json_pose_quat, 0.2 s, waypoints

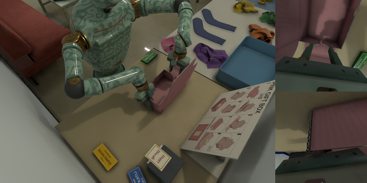R 604 -153 822, 54 -4 -84, -5 100 -8, 15. L 589 76 895, 4 -6 -100, -100 0 -4, 52. Base. Camera 861 -509 1597, -40 40 -82, 74 67 -3
{"right": {"position": [0.604, -0.153, 0.822], "rotation": [0.280, -0.032, 0.959, -0.030], "gripper": 0.015}, "left": {"position": [0.589, 0.076, 0.895], "rotation": [0.007, 0.706, -0.708, 0.034], "gripper": 0.052}, "base": [0.000, 0.000, 0.000]}

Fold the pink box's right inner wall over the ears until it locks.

{"right": {"position": [0.608, -0.156, 0.808], "rotation": [0.301, -0.028, 0.952, -0.038]}, "left": {"position": [0.591, 0.109, 0.919], "rotation": [0.006, 0.625, -0.778, 0.065], "gripper": 0.056}}
